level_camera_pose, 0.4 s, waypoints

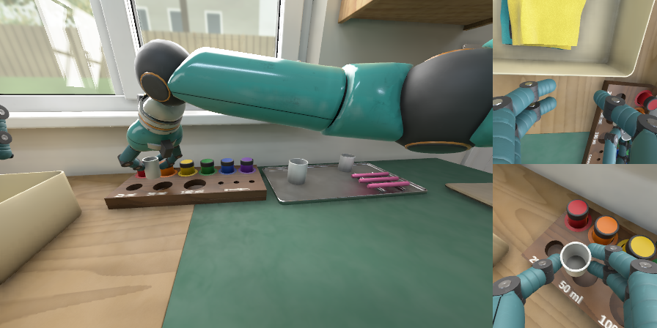R -217 139 348, -51 70 49, 69 0 72, 26, tips 0 -21 146, 12 22 147, -12 21 147. L -329 70 183, -3 98 17, -20 -18 96, 42, tips 0 30 145, 12 -29 147, -12 -29 147. Base. Head -12 22. Camera 233, 0 37 93, 100 0 0
R446535337449570549569500572026t500500500i500500500m500500500 L418517296497598517480482596042t500500500i500500500m500500500 B500500500 E500500

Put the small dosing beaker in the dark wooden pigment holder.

R436538336447570548567500574011t500507498i500496499m500494499 Li500499500 E500501
